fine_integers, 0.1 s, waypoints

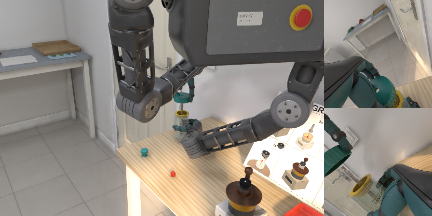R 447 7 69, 89 39 -24, 40 -92 1, 59, tips 15 10 124, 21 83 125, 4 84 125, -13 85 122. L 452 11 196, 0 0 -100, -78 -63 0, 62, tips 15 -6 124, 24 -83 125, 6 -83 125, -10 -42 56. Base. Camera -594 312 635, 89 -19 -41, -20 -98 1
44715,685,6911,-22456,-4801,-17625,5858,1504,964,12438,2056,8254,12517,401,8389,12527,-1303,8454,12184,45158,1104,19637,28291,-13588,11,6242,1465,-554,12439,2357,-8279,12538,591,-8312,12536,-986,-4238,5631,0,0,0

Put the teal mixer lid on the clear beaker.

44707,645,6944,-22450,-4785,-17617,4361,1633,2828,12247,2102,7190,12429,417,7845,12452,-1254,8193,12173,45158,1104,18637,28249,-13626,-42,4829,1582,-2054,12458,2272,-7573,12484,601,-7606,12436,-981,-4159,5686,9,4,-3
